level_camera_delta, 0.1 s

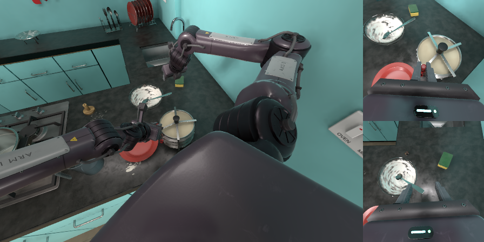R -57 459 614, -26 82 51, 89 0 46, 60. L -105 502 329, 26 71 66, 93 0 -36, 11. Base. Head -53 55. Camera 1550, 0 82 58, 100 0 0

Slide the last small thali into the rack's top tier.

R500500500 L500514500500500500489 B500500500
